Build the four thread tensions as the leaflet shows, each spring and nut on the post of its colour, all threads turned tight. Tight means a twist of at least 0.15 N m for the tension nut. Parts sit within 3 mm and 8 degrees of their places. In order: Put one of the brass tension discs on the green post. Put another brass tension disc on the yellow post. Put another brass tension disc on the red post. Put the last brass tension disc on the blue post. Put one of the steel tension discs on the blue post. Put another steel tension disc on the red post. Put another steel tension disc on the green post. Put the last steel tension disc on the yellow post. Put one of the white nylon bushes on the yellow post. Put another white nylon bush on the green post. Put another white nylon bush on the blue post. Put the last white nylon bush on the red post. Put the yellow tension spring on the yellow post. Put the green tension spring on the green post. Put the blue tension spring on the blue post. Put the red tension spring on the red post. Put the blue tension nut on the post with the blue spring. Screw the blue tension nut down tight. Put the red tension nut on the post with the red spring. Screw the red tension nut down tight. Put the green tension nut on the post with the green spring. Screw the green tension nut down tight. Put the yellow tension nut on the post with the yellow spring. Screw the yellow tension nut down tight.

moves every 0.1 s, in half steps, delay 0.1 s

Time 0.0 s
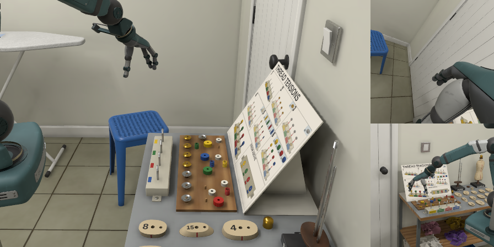C528 R465597536499600501565500576096t515488623i521606624m504606625e397511449

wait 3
Re502494503
hold
R500502500e506486506
Re507482508
Re507478508
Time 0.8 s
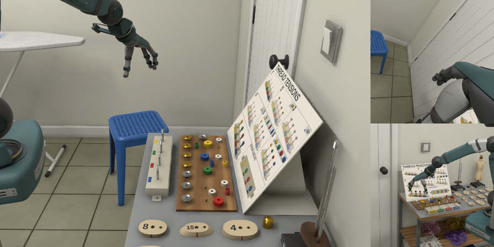C528 R465597536499600501565500576096t515488623i521606624m504606625e397510449

Re507478508
Re508476509
Re509474511
Re510472513
Re511470515
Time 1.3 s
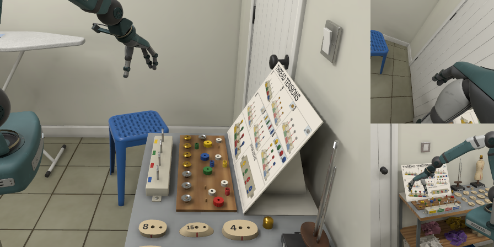C528 R465598536499600501565500576096t515488623i521606624m504606625e399503452

Re514468515
Re515468517
Re515466517
Re516466519
Re517466520
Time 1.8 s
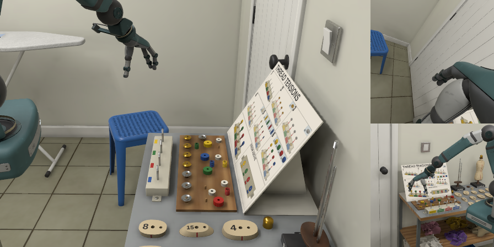C528 R465598536499600501565500576096t515488623i521606624m504606625e403494456

Re517466520
Re517468520
Re518470522
Re518470522
Re518470522
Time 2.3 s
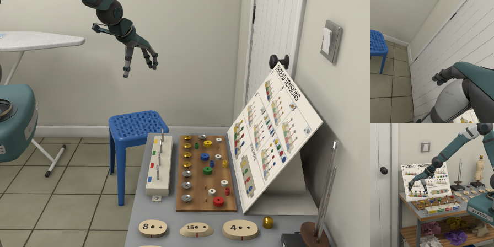C528 R465598536499600500565500576096t515488623i521606624m504606625e407486462

Re518472522
Re518474522
Re518474522
Re519476521
Re518476522
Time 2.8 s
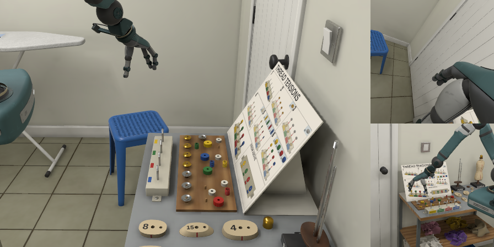C528 R465598536499600500565500576096t515488623i521606624m504606625e412478468

Re520478523
Re520478523
Re520478523
Re520480523
Re520480523
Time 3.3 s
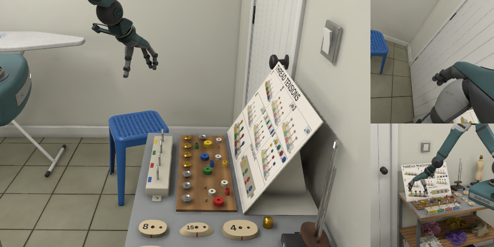C528 R465598536499600501565500576096t515488623i521606624m504606625e418472474

Re519482521
Re516484519
Re514488515
R500498500e510490513
Re509490511
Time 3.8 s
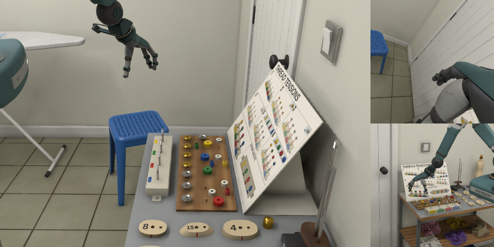C528 R465598536499600501565500576096t515488623i521606624m504606625e422468479

hold
Re506494506
hold
Re505494504
hold
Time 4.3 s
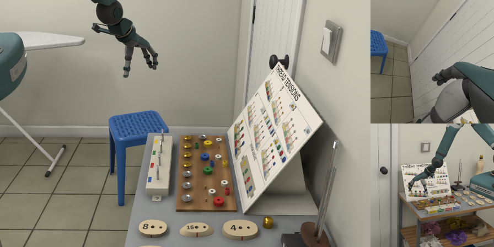C528 R465598536499600501565500576096t515488623i521606624m504606625e424466482

hold
hold
hold
R509502488500504500500t500511501i500489501m500488500
R519508473500506500500
R536516454500512500500t500512501i500487500m500488500
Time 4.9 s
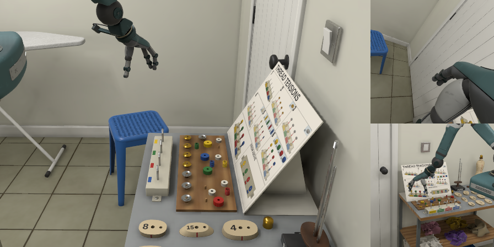C528 R465598535499600501566500575096t515490624i521603625m504604625e425466482

R549522437500518500500t500512500i500489500m500488500
R558528425500520500500t500512500i500488500m500488500
R560530421500522500500t500512500i500488500m500488500
R560528421500522500500t500511500i500488500m500488500
R562528420499522498500t500510500i500489500m500488500
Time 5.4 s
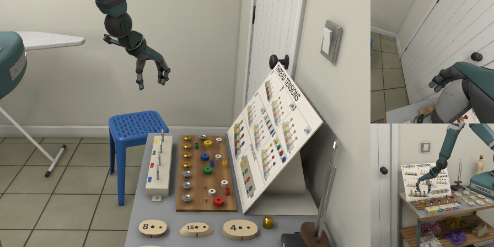C528 R478604519499600501577500563058t515510625i521582625m504583625e434469477

R562528420499522498500t500509500i500495500m500495500
R561530418499522498500t500502500i500497500m500496500
R564528419499522498500t500503500
R563528417499522498500t500502499i500497499
R559528419498520501500t501509498i500493499m500496499
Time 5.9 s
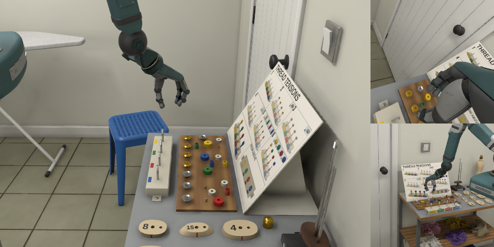C528 R494612498500600501589500546037t515520625i521572625m504572625e446476469

R555526427498518501500t500501500i500500501m500499500
R543518443499514498500i500502501
R526512462499510498500m500502500
R514504480
hold
